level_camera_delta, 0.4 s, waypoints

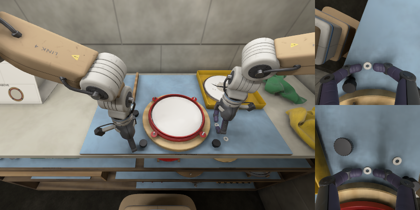R 241 473 300, 0 100 0, -12 0 -99, 20, tips 0 -19 130, 0 18 131. L -103 473 231, 0 100 0, -45 0 89, 21, tips 0 19 130, 0 -19 131. Base. Head 0 49. Camera 484, 0 75 66, 100 0 0

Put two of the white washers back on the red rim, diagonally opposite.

R500500500500500500491t500504500i500495500 L500500500500500500490t500495500i500505500 B500499500 E501500
